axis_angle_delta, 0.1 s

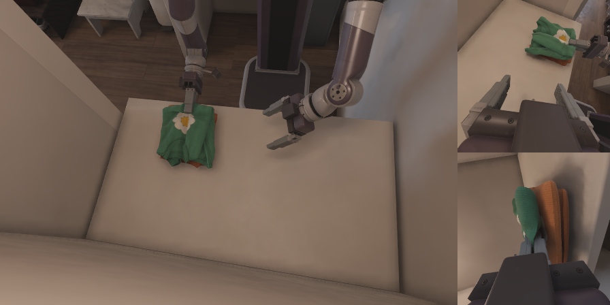R 528 -282 60, 98 2 -21, -21 0 -98, 8. L 626 7 188, 16 -69 -70, -97 -22 -1, 94. Base. Camera 960 9 916, -32 -14 -94, -16 98 -9

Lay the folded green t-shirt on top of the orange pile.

right position: -0.3 0.0 -0.2; rotation: -0.57 -0.82 0.07 0.4; gripper: 0.7
left position: 0.0 0.0 0.0
base: 0.0 0.0 0.0
